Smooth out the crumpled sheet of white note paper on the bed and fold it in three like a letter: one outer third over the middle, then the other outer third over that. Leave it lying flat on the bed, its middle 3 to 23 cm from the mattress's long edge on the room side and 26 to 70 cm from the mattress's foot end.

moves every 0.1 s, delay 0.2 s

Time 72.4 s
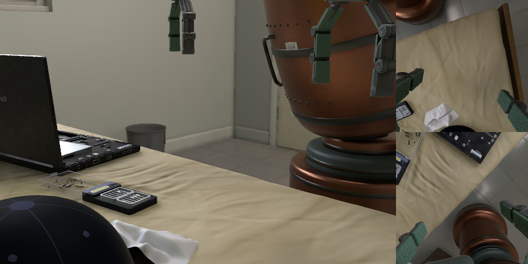C512 R490510505500600500477500597138e466455591 L551518403500600500523500403138e632489394

hold
R500496500 L500497500e502493499
R501489501e504493501 L501490500e505481499
R501479501500500501500e508484502 L501480500500500501500e508468498
R502471501e511477502 L502471501e508460497
R502467500e511473502 L501466501e505457496
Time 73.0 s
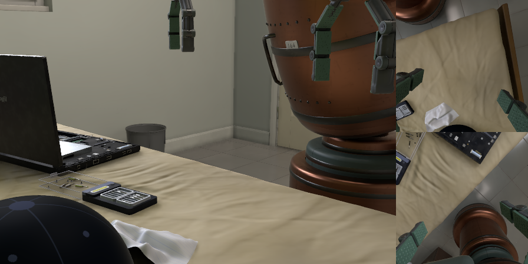C512 R490506505500600500477500597138e467452591 L551515402500600500524500403138e633483394

R500471500e511476502 L500470501e504461497
R499473500e511477503 L500473500e503463497
R500474501e511477503 L500474500e503464498
R500477500e511478503 L500476500e503464498
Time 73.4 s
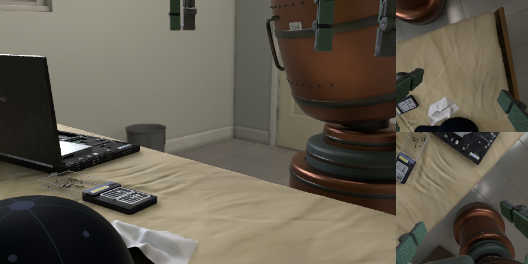C512 R490495505499600500477500597138e471443591 L551504403499600500523500403138e635468393

R499484500e510484502 L499482500500500500500e503467499
R499494500500500499500e506495501
hold
L500501501
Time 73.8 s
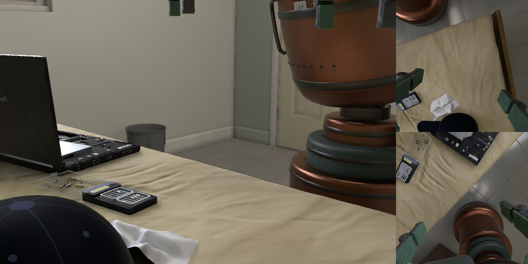C512 R490489505500600500477500597138e475437592 L551497403500600500523500403138e636457392

L500499500500500500500
hold
hold
R503507497499495503485 L488505498499503501489e496481496
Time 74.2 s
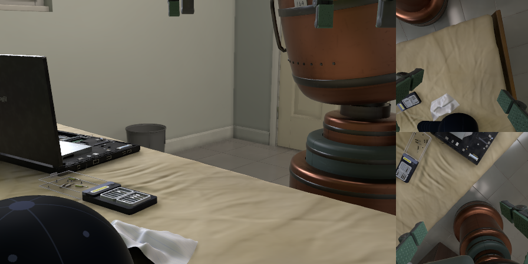C512 R490489505500600500477500597138e475437592 L551497403500600500523500403138e636457392

R506514494498490505470 L476510495499507502473e489464493
R509521492497486506500 L463515493499511503500e480458491
R508523492497485507460 L457518491500512504465
R509528492497485507500 L454522491500513504500
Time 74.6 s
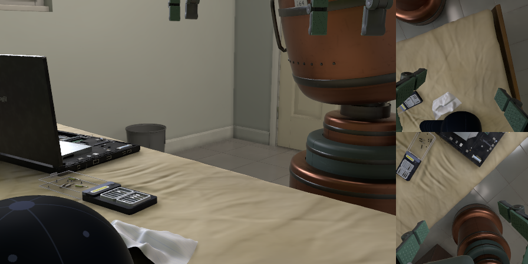C512 R491493503496600498467500595125e475439591 L544500401499600500517500401122e633447390

R509530492497486507464 L454525490500513505470
R508533493497487506500 L459526491499512505500
R508534494496488505500 L464526492499511505500
R506537495496489505481 L467527492500510504488e474501495
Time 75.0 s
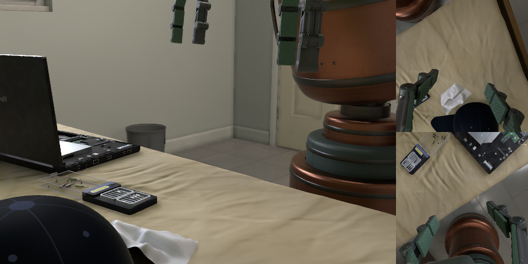C512 R495504500488599493451500587089e475446590 L528509398495600500501501400086e620435387

R507543494496489505500e501516504 L466532492500510504500e476532494
R507550494496488505485e504532504 L463539492501510505486
R507554493496487505500 L462544493500510504500
R507556494495487505483 L462546493500511504485
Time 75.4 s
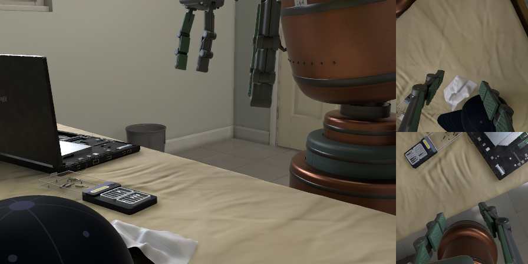C512 R497519498483598487439500579067e476454590 L516520395491600501489500401070e611442385

R507553494495486505500 L462545494500511504500
R508551494495486505485 L463546493500511504485
R507543494495487505500 L463546493500511504500
R506533496495489504500e507519508 L465544493500510504492
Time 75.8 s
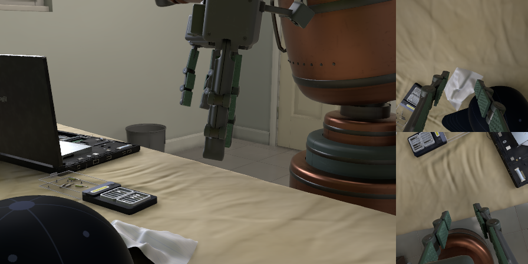C512 R499539495480596479426500568045e479468592 L503537392488599504476501403050e600461386

R504518498496493502500 L470537494500509504500
R502507499 L477528496500507503500
R501501500499499500500 L486516498
hold
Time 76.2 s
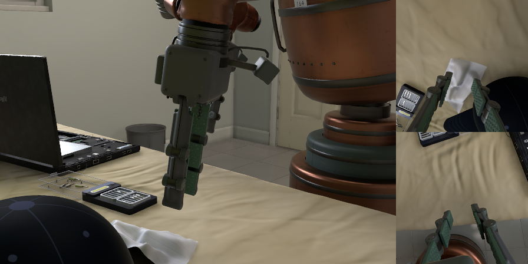C512 R501547494480594472420500560042e481474594 L492550389485599506465501406042e591473390

hold
hold
L500500500
L500502500
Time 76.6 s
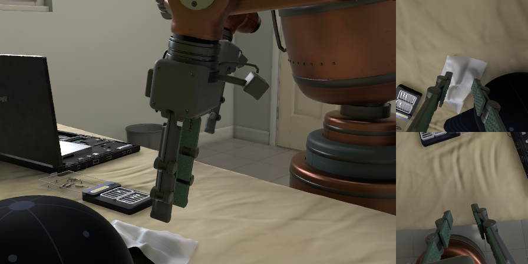C512 R501547494480594472420500560042e481474595 L491552389484599506463500407042e590474391

L500511500
L500520501
L500527501
L500526501
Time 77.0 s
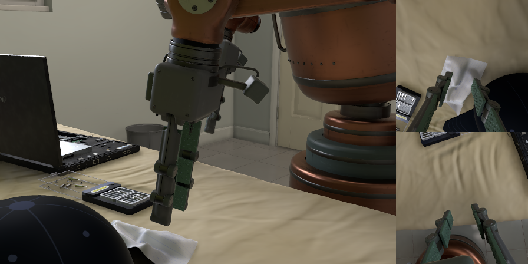C512 R501547494480594472420500560042e481474595 L490556389484599506464500407042e589476392

L500522500
L499517501
L500515500
L501513500
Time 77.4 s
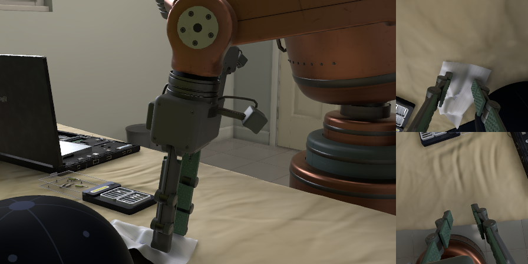C512 R501547494480594472420500560042e481474595 L490564389484599506464500407042e588481394

L501510501
hold
hold
L509503506500508500500
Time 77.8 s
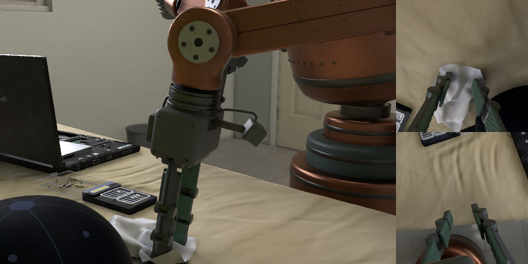C512 R501547494480594472420500560042e481474595 L490567389484598506463500407042e588482394

L517502513500516500500
L525501520500524500500
R500499500 L528501524500527500500
L527501527500529500500
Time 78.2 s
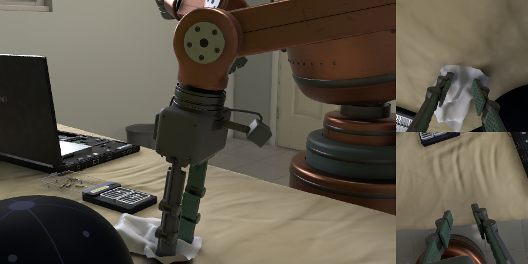C512 R501548494480594472420500560042e481474595 L494567393485598509449500414042e592480393

L525501531500531500500
L522501536500531499500
L518501540500531499500
L512501545501531499500
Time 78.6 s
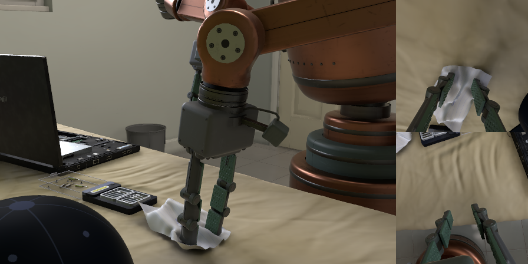C512 R501547494480594472420500560042e481474595 L503567403488599513422499438041e597477391

L505501550501531499500
L497501554501530499500
L491501557501529500500
L486501557501527500500
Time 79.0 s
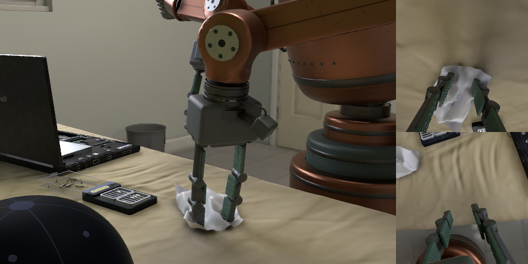C512 R501547494480594472420500560042e481474594 L506567419495599516404499470042e594478392

L482501556501525500500
L477501555501522500500
R499501500500501500500 L474501554501521500500
R497504497500505500500 L472501553501520500500
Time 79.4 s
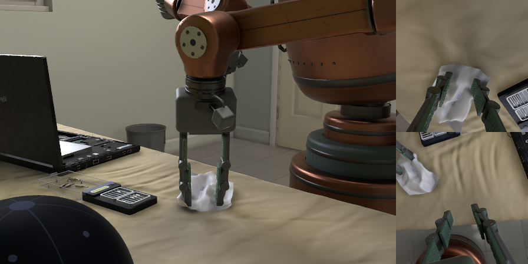C512 R501547494480594472420500560042e481474594 L500567438500599517400500501042e582484396

R495507494500510500500 L472501552500520500500
R495509492500513500500 L471501550500519501500
R495509493500513500500 L471501549501518501500
R496506495500509500500 L474501542501516501500
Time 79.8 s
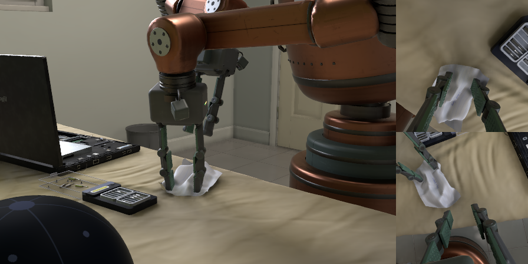C512 R500550492477594474426500567042e482476592 L490567456505599516403500526042e566490405

L479501533501512500500
L488501519500507500500
hold
L499501503
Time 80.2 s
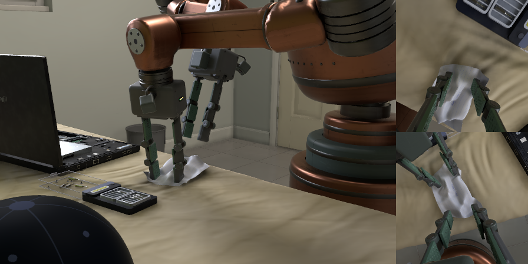C512 R498551491475594476432500573042e484479590 L482567469508599515409501541042e554492413

hold
hold
R499510498
R497519496
R497525495
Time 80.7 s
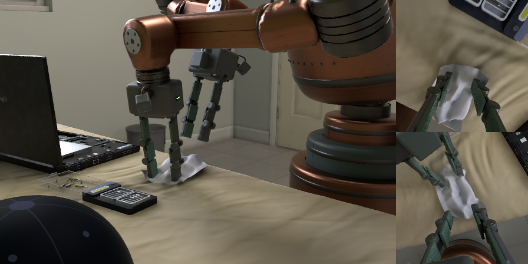C512 R498551491475594476432500573042e484479590 L482567469507599515409500541042e553492413

R497522497e504509497
R499521499e504508499
R499520500e504508500
R500519500
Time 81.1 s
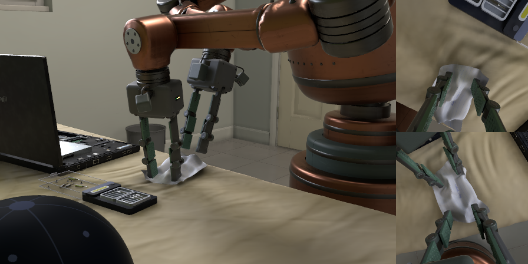C512 R497559490475594477432500573042e486483588 L482567469507599515409500541042e553492413

R501517500500500500506 L500501500500500501505
R501512501 L500501499
R502506502500500500510 L499502498501500500509
R502502503 L499502497
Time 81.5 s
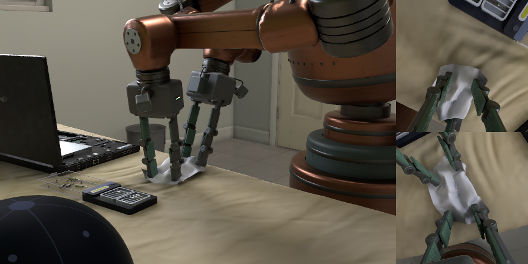C512 R497566490475594477432500573046e487486588 L482567469507599515409500542046e554492413

R502502504500500500507 L498502496500500500508
R502502504 L498502495
R502502505500500500507 L498502495499500500507
R503502505 L497501495
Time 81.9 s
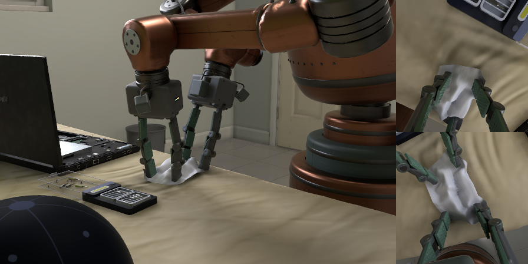C512 R498567490475594476431500573058e488487589 L481567469507598516409500542057e553492413

R503502505 L497501495
hold
R502501503 L499500496
R502494503 L500493497
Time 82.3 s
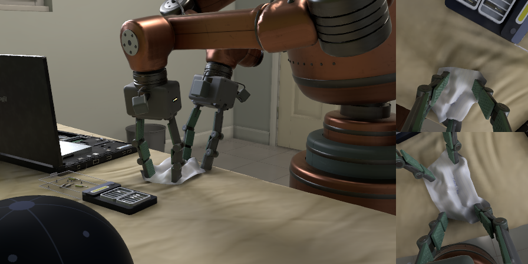C512 R498567491474593476431500572062e488487590 L481567468508598516409500542061e553491414

R502486504501500499500 L501484499500501501500
R504476507500495499500 L504475505500506501500
R506472509500490499500e487477511 L509472512500512501500
R507473511500487500500 L511473516499515500500
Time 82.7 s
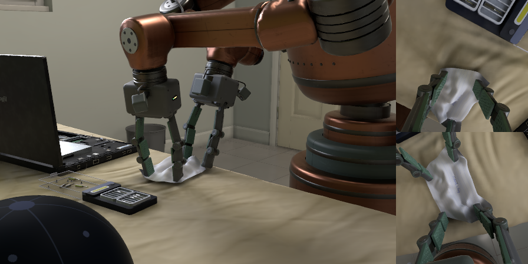C512 R499564492475594476431500572063e486485591 L481564468508598516410500543063e553490412

R507477510501488500500 L511478516500515500500
R504485507501492500500 L507485509500510500500
R502493503
hold
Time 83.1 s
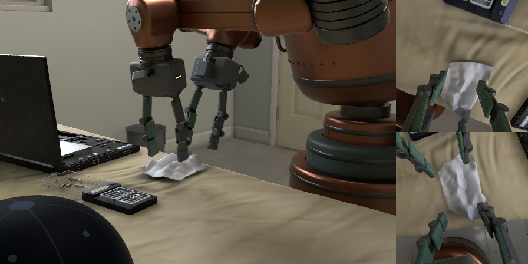C512 R501555496479594473421500561064e482477595 L484555473509599514419499558063e551487411

hold
hold
hold
hold
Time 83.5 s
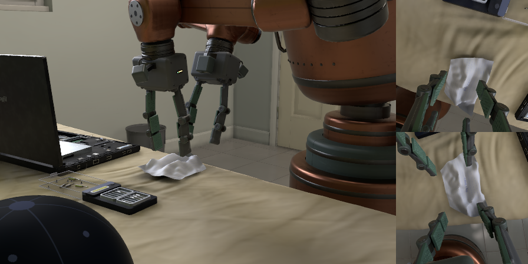C512 R502554496479594473420500560064e482477595 L485554474510599514420499560063e551486411

R492505494499502501486 L500505507502498498485
R485510489498505501474 L501510512503496497474
R481515485497507501500 L501515515504495497500
R482516486498507502500 L501517512504495497500
R488517491 L501518508
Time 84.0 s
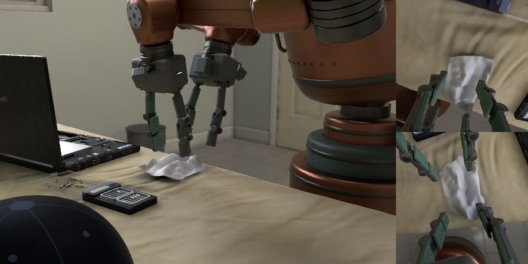C512 R498556493478593472422500563051e483479594 L485556476512598517418500557055e550489413

R494519495499502501500e505509496 L501519504
R498520499 L501519502
R500519500499500500507 L500518500500500501507
R501513502 L499513499
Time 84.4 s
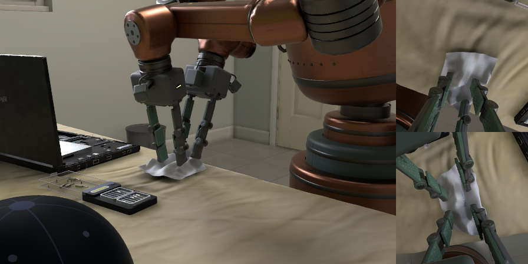C512 R494563490475593472425500567038e485483592 L485563479513597520416500555037e550492415

R503508503500500500513 L498507497500500500513
R504505505 L498503496
R504504506501500499506 L497502495499499500508
R504503506 L497502494
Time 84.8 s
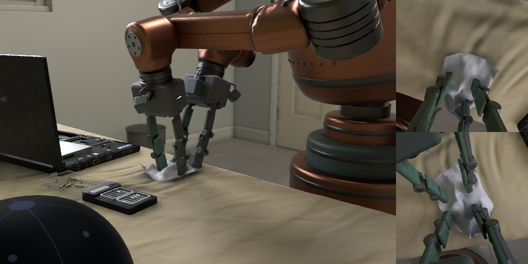C512 R494566490474592471425500567050e486485592 L485567479513597521416500555049e551493416

R504503505501500499509 L496501494500499501509
R504503505 L496501494
R504503506501501500510 L496501493499500501508
R504503507 L496501493
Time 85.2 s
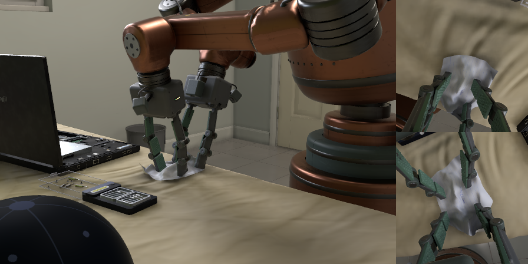C512 R495566491475592471425500566063e486485593 L484567478513597521416500554061e551493416

R504502506 L496500494
L497500496499500500497
R503500505501500499500 L497499495
R503493505 L497492495
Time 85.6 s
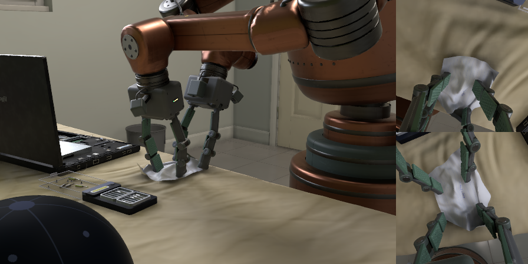C512 R496567492474592471425500567069e487486594 L484567477513597521416500555066e550493416

R504484507 L498485496
R509476514502499498500e492483508 L498476499497501502500
R514473521503497497500e490479513 L499471501495503504500
R516475526504496497500e490479515 L498471501494505505500
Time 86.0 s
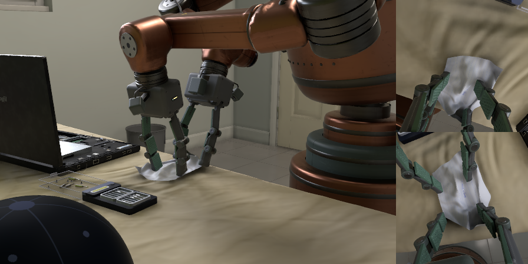C512 R496563493474592470425500566070e485483596 L484565477514597521417500556067e550491415

R517480525504497497500 L498475498494504504500
R514488519 L495483495495501503503
L493490491
R509501510504503497500
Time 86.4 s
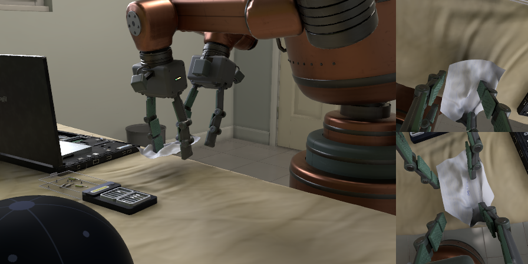C512 R499554498477592469420500560070e482477601 L486556481513598517423499564068e548488415

R508503509
hold
hold
hold
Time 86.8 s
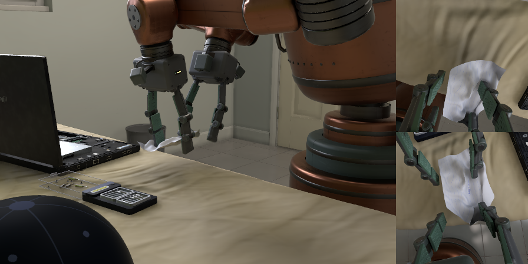C512 R500553499477592469419500558070e482477601 L486555481514598517424500565070e547488415

hold
R507510508 L493506490
R506518507 L494514491
R505525506 L495521493
R505526504 L496522494
R503522503 L498519496
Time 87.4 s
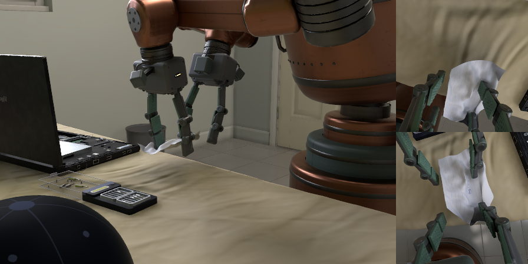C512 R500557499478593469419500559070e483479601 L486558481513598516424500565070e548490416

R502518501 L499514498
R500513499 L501509501
R499509497e501501492 L503507503
R498505497
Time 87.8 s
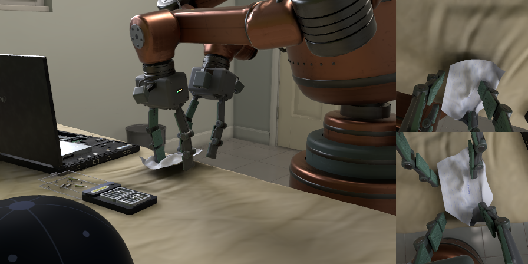C512 R499564498478593471420500560070e485483599 L486565482512598515422500563070e549492417

R498500498 L502500502
R499494499 L501494502
R500487500 L501487501
R500481500 L500481501
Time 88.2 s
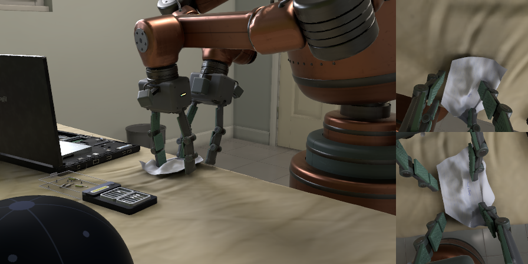C512 R499566498479594472421500561070e485483598 L487566482511598514421500561070e550493417

R500478500 L500478500
R500478500 L500478501
R500480500 L500480500
R500486500 L500486500
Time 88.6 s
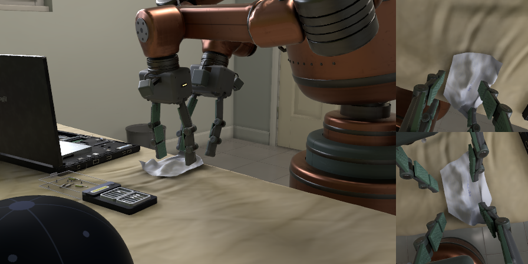C512 R499559498479594472421500561070e483479598 L487560483510598514421500561070e549490416

hold
hold
hold
R496506504500507500486e501504500 L492502496498494501492
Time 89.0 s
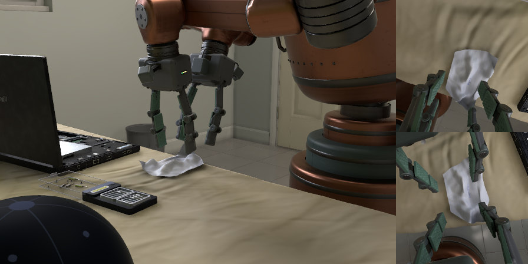C512 R499555498479594473421500561070e483477598 L487555483511598514421500561070e548489415

R493513508500513500500 L483505491496488503487
R493519509500512500500 L479510489495485503500
R497519506 L481513490496487503500
R499518503 L488517493497491502500
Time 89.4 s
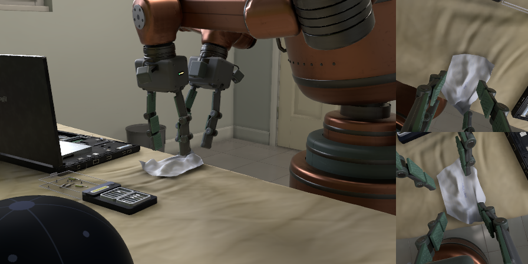C512 R497559500476594475428500570058e484480599 L482557480507599511415500552057e547490416

R501517501 L494520496
R500512500 L498522499
R501506501 L499520499
R504502505501500499500 L500513500
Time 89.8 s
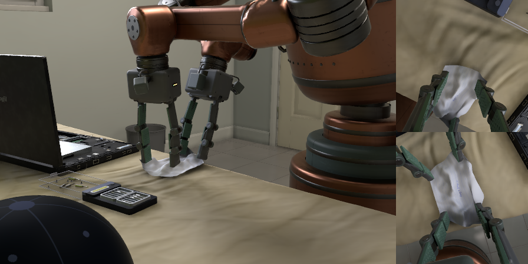C512 R497565500476594475429500571056e486484599 L479564478505599509411500545057e547492418

R507501509
R508501511502500498500
R509502512502500498500
R509503513504500496500
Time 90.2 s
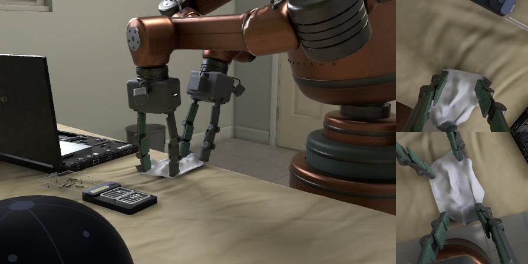C512 R498565502476594476429500570056e486485601 L479567479505599509411500545057e548494419

R510504513506501495500e497494498 L499501497
R510504512507501493500
R510504511507501493500
R509504510
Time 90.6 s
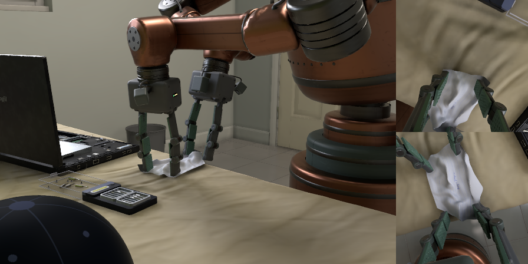C512 R500566505481596480429500570055e485483601 L480567480505599510411500546057e547494419

R507502509
R505495507502502499500
R505487506501502500505 L496499493
R505479507498499502500 L497492493
